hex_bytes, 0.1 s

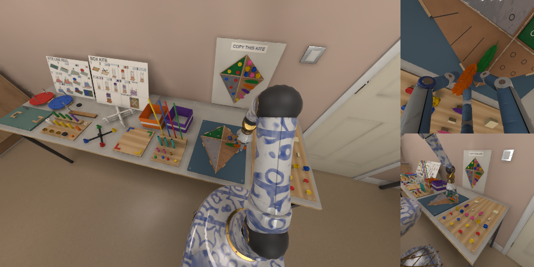R 249 711 440, 0 100 0, 26 0 97, 28, tips 0 -25 147, 18 10 146, -18 10 146. Base. Camera 1519, 0 80 60, 100 0 0

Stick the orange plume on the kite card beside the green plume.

8947D488C7F87F58A3E918007F3807800800800800800800800800800
